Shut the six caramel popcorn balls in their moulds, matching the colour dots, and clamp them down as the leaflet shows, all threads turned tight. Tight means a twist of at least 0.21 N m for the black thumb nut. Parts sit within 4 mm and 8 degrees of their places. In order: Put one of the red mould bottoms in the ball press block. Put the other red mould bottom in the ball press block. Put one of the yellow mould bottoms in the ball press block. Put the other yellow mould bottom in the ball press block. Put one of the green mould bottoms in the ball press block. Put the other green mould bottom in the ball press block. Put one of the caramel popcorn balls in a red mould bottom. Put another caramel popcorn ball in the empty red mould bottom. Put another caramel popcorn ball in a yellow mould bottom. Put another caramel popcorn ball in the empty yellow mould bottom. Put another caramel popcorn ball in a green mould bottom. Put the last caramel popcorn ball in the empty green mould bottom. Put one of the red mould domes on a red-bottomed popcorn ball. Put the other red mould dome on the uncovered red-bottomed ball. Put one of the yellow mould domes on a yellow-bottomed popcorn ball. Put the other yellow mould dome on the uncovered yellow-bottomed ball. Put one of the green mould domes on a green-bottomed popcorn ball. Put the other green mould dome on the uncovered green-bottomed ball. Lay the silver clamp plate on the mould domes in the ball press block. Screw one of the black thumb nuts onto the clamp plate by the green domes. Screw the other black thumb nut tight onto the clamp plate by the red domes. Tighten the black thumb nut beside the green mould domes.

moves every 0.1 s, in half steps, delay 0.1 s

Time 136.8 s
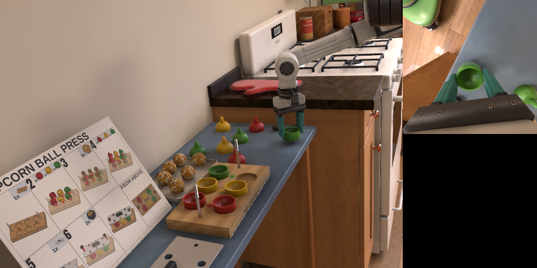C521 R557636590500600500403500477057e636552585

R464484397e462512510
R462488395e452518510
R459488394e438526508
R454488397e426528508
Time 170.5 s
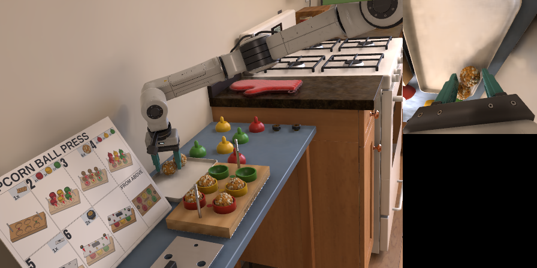C521 R455639556501597526400500503056e533558554

hold
R500498500500500500497
hold
R500500500500500500497
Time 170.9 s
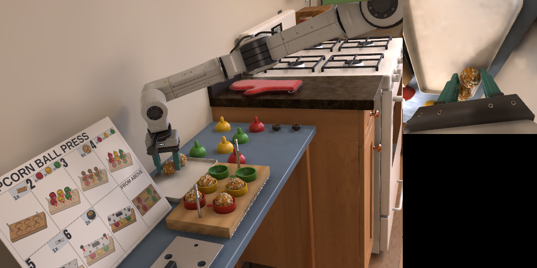C521 R455639556501597526400500503050e533558554

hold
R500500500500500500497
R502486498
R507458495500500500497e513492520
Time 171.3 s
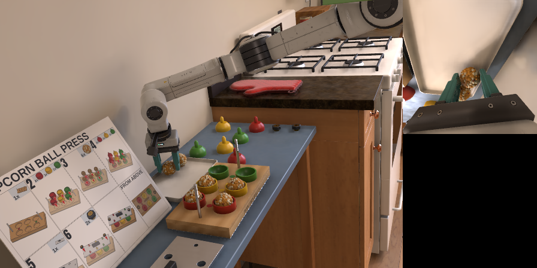C521 R455639556501597526400500503046e533558554

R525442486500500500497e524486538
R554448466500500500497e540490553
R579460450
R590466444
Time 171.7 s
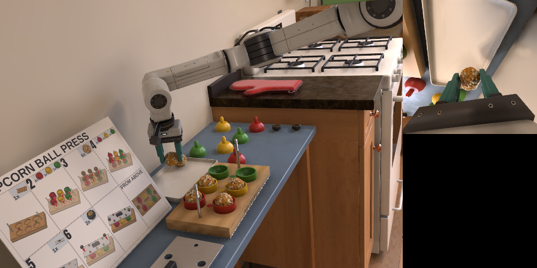C521 R461630552501597526400500503046e538556561

R593470442
R593474442
R590482444e535514522
R584494447500502498497
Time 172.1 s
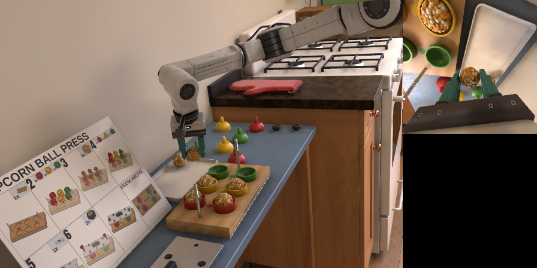C521 R480623540500597526400499503045e548556571

R566506458
R538510476
R518510489
hold
